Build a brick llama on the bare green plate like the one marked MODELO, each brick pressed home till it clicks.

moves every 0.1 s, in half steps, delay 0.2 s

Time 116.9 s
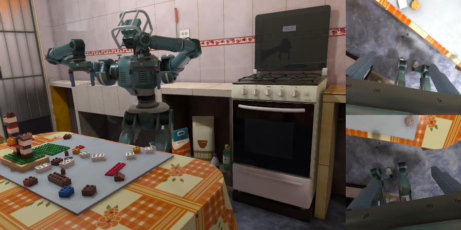C514 R373538601500600501402500521110e318494650 L467540542501600500402501522110e525497588

hold
R500496500 L500496500
R500484500e500484500 L500484500e500484500
R500468500e500466500 L500468500e500466500
R500454500e500456500 L500454500e500456500
R500446500e502454499 L500446500e498452501
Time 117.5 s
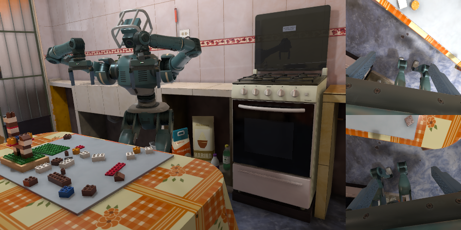C514 R373534601500600501402500521110e318490650 L467537542501600500402501522110e524493588

R500450500e502456499 L500450500e498456501
R500458500e500458500 L500458500e500458500
R500462500e500460500 L500462500e500460500
R500460500e500458500 L500460500e500458500
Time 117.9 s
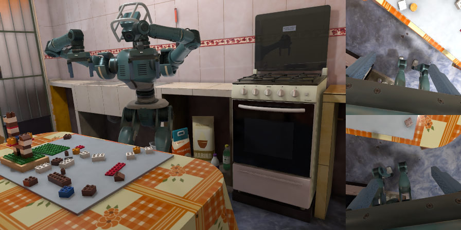C514 R373523601500600501402500521110e318481650 L467526542501600500402501522110e524484588

R500460500e500458500 L500460500e500460500
R500460500e500460500 L500460500e500460500
R500468500e498464501 L500468500e502464499
R500482500e497474499 L500482500e504474499
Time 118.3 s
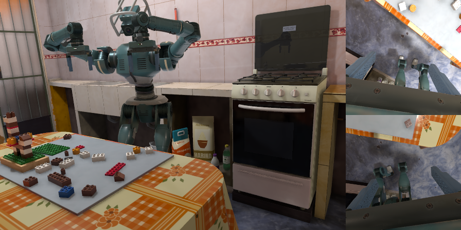C514 R373515601500600501402500521110e318472650 L467517542501600500402501522110e524475588

hold
hold
hold
hold
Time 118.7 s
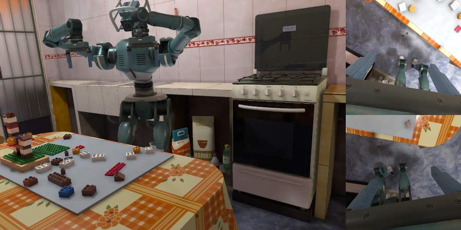C514 R373513601500600501402500521110e318469650 L467515542501600500402501522110e525471588

hold
B502501502
B508505508
B516510515
B525515523
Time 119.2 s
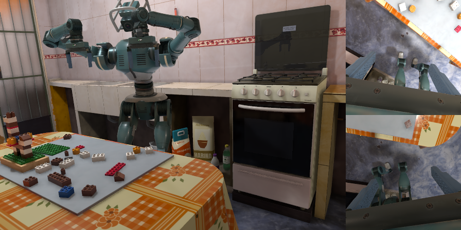C514 R373512601500600501402500521110e318469650 L467515542501600500402501521110e525471588

B532519530
B539524537
B545528543
B550531547
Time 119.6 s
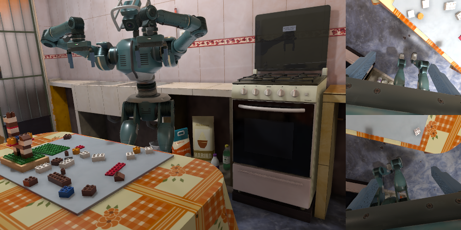C514 R384512583500600501401500513110e327469623 L482515531501600500401501514110e539471581

B554534552
B556536554
B557538556
B558539557
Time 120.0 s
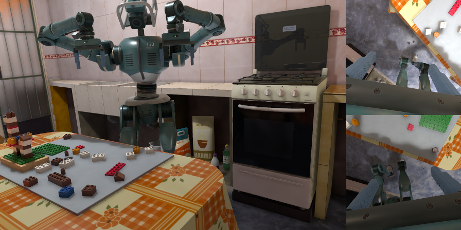C514 R408512551500600501400500499110e346469581 L513515514501600500400501499110e562471572

B558537556
B556536554
B554535552
B550532548
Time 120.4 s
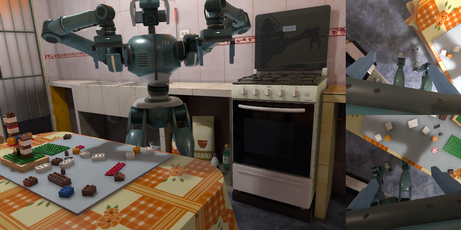C514 R442512520500600501402500482110e376469539 L551515501500600500402500482110e590471566

B546528544
B539524538
B533521532
B526516525
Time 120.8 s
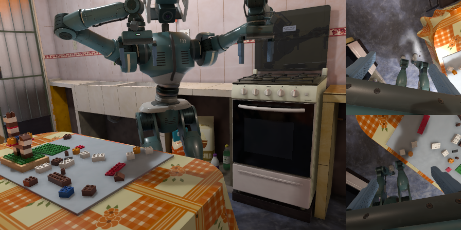C514 R474512498499600501405500468110e403469510 L584515495500600500405500469110e612471565

B519511518
B510506509
hold
hold
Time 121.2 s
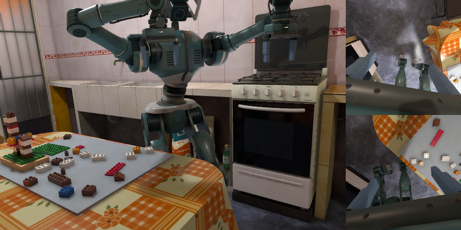C514 R490512490499600501407500462110e417469498 L600515494500600500407500462110e622471565

hold
hold
hold
hold
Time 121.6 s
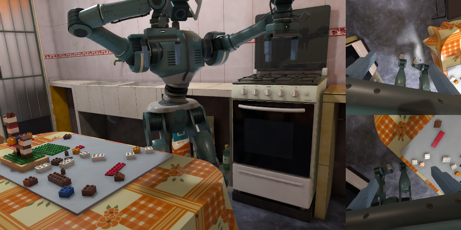C514 R490512490500600501407500462110e416469499 L600515494500600500407501462110e622471565

hold
R485520484500504500500
R468542468500508500460
R451560453500512500460
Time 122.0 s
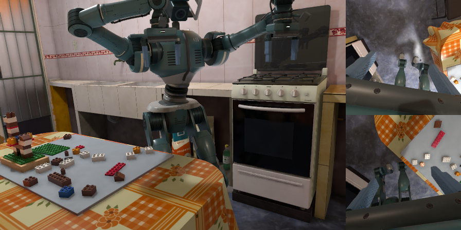C514 R489514489500600501407500463110e415470499 L600515494500600500407501462110e622471565

R446568444500516500460
R445572442500516500460
R442574441500516500462
R440574442498516501500e470532516
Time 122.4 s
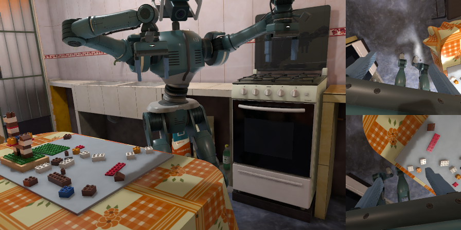C514 R478528478500600501404500473079e407479501 L600515494500600500407501462110e622471565

R440574442498516501500
R442574441498516501500
R442576441500516500500
R443574443500516500500
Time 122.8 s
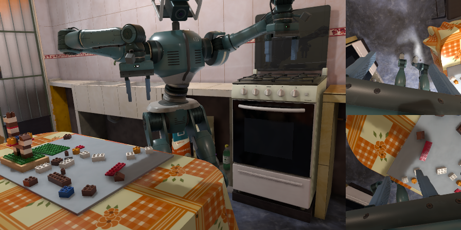C514 R466544465500600501401500485050e402487503 L600515494500600500407501462110e622471565

R442574441500516500500
R443572443498516501500
R443572443498516501500
R443572443498516501500e514512486
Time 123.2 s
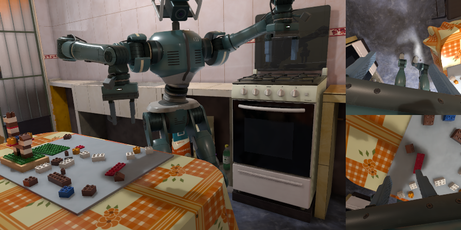C514 R454560452500600501400500497050e401492503 L600515494500600500407501462110e622471565

R443574443500516500500
R444572440498516501500
R445574442498516501500
R446574444500516500500
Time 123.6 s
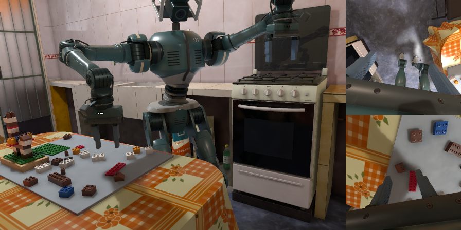C514 R441576440500600501400500509050e404496500 L600515494500600500407501462110e622472565

R452572448500514500500
R463564461498510501500
R478552477498506501500
R492528490
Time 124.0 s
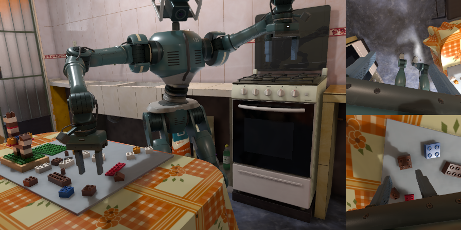C514 R431591429499600501402499519050e412504494 L600515494501600500407501462110e622472565

hold
R502500499
hold
R502502499
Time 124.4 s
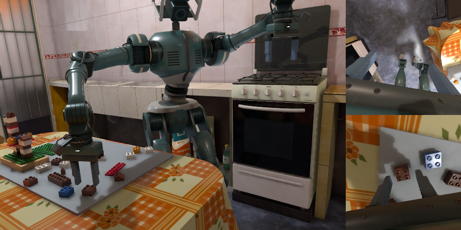C514 R430595428499600501402499520050e414506493 L600515494500600500407501462110e622472565

R504512499499498498500
R504524499
R503530501
R502526499
R500514500
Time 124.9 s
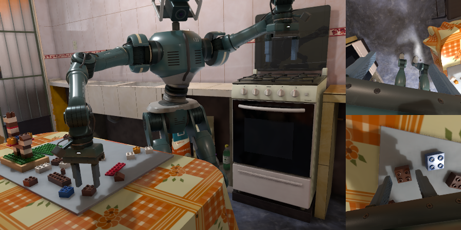C514 R430598428500600500402500519050e416509493 L600515494500600500407501462110e622472565

hold
hold
R500500500500500500460
R500500500500498500460
